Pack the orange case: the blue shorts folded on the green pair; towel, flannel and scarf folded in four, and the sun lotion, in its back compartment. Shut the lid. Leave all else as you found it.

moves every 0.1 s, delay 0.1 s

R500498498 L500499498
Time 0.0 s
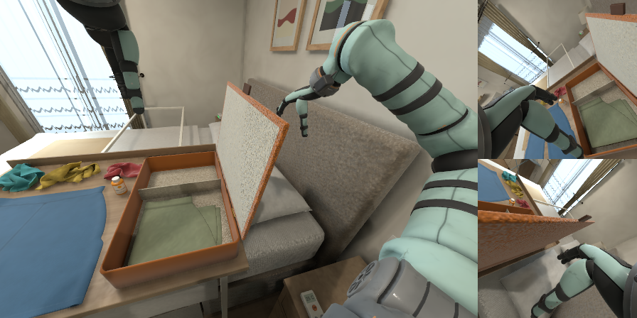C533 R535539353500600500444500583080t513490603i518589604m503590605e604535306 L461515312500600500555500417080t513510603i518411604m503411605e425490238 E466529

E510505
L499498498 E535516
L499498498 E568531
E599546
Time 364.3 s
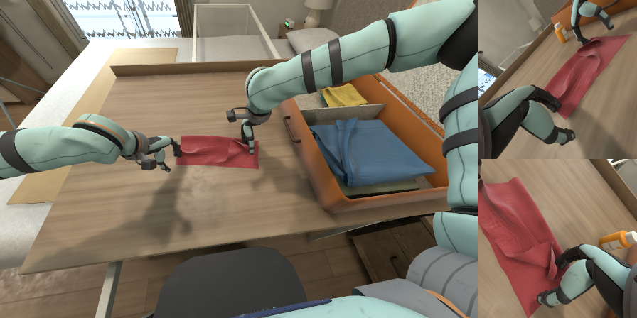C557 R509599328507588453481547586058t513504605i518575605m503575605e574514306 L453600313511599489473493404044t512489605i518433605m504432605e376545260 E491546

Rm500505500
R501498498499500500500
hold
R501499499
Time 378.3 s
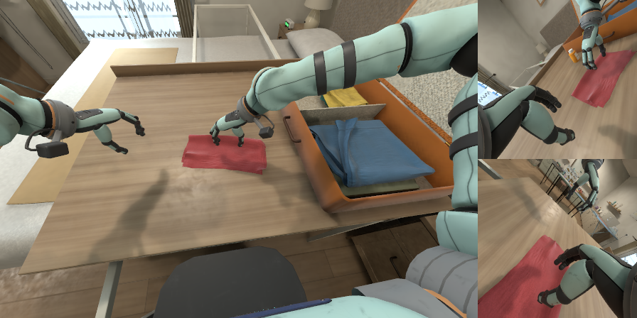C556 R493593326501600499401502513054t513506605i518573606m503573606e579517305 L436576313517599504461510409044t512489605i518433605m504432605e368530236 E491546

R496515502501495503500
R498516500e495515506
R499515499e495509504
R499511499e496507503
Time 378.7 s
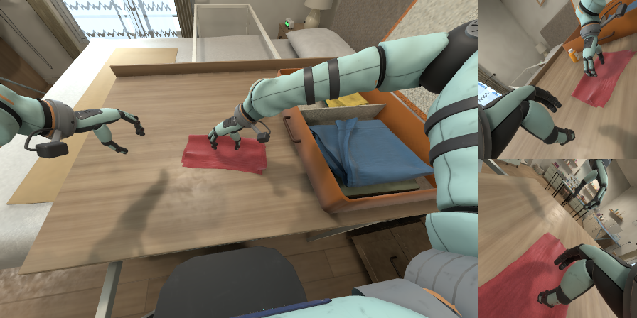C557 R491600327498600500400498507054t513506605i518573606m503573606e578524308 L436576313517599504461510409044t512489605i518433605m504432605e368530236 E491546

R500507498e498505502
R501504498e498505502
Re499503501
hold
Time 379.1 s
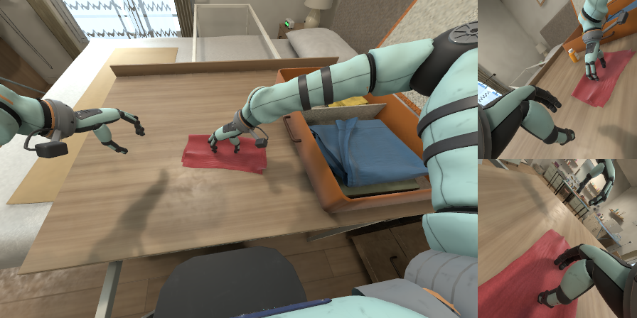C557 R491604327498600500400498507055t512505604i518573606m503573606e577526309 L436576313517599504461510409044t512489605i518433605m504432605e369530236 E491546

hold
Rt500502500i500499500m500499500
Rt500506500i500498500m500498499
Rt501513499i500493499m500496499
Rt501518498i499490499m500494499
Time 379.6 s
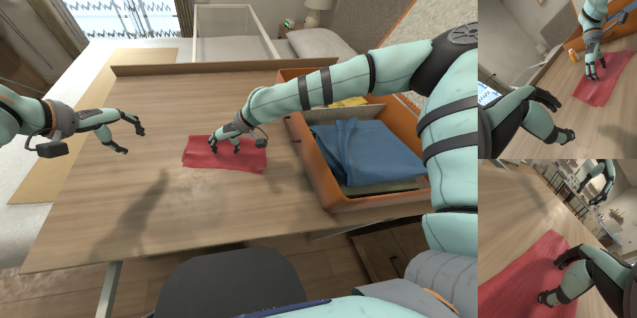C556 R491604327498600500400498507053t513506604i518572606m503572605e577526309 L436576313517599504461510409044t512489605i518433605m504432605e369530236 E491546

Rt501517498i499490499m500493499
Rt500510499m500493500
Rt500503500i500496500
Rt500498500i501500500m500498500
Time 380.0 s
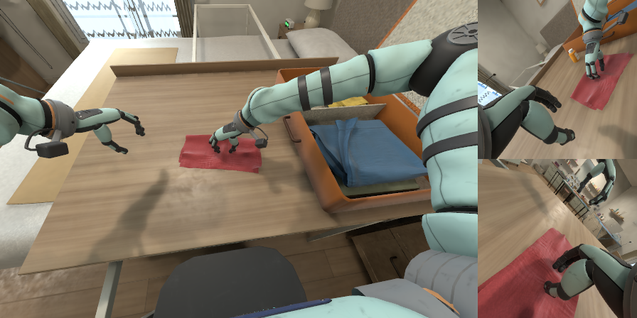C557 R491604327498600500400498507026t513524603i517561605m503564604e577526309 L436576313517599504461510409044t512489605i518433605m504432605e369530236 E491546

R501499499t500492501i501504500m500502500
Rt499489502i500507501m500504501
Rt499489502i500506501m500504501
Rt499490501
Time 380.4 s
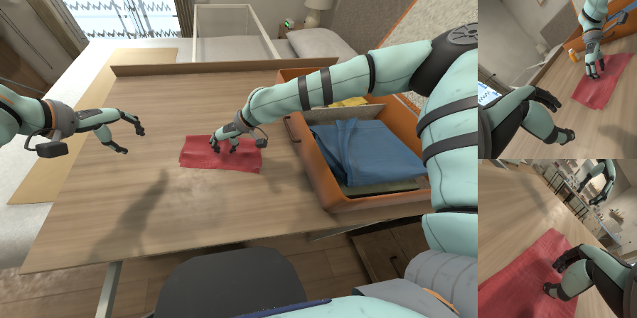C556 R491604327498600500400498507035t513518604i518565605m503565605e577526309 L436576313517599504461510409044t512489605i518433605m504432605e369530236 E491546

Rt500492500
Rt500493500
Rt500499500i500498500m500498500
Rt501507500i500496500
